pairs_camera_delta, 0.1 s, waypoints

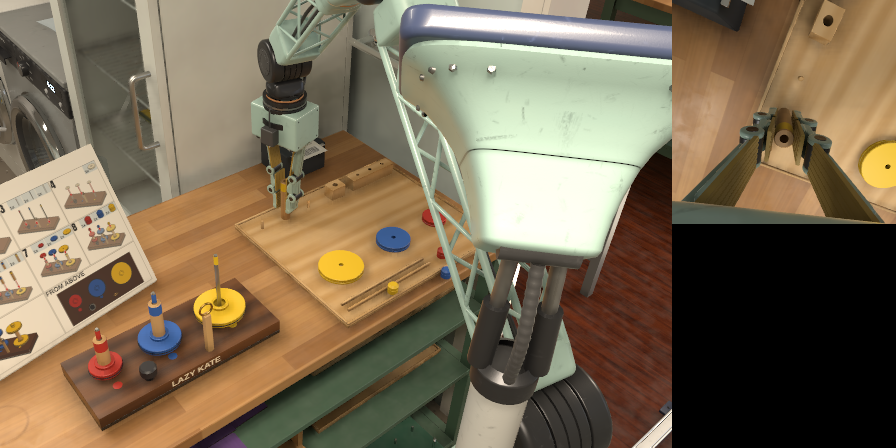R -113 -56 1610, -4 79 62, 82 38 -43, 21. Base. Camera 1012, 4 -79 -62

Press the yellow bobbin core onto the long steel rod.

position x=+0 y=-1 z=+0 grip=-21 | base forward=+0 left=+1 turn_left=+0.0
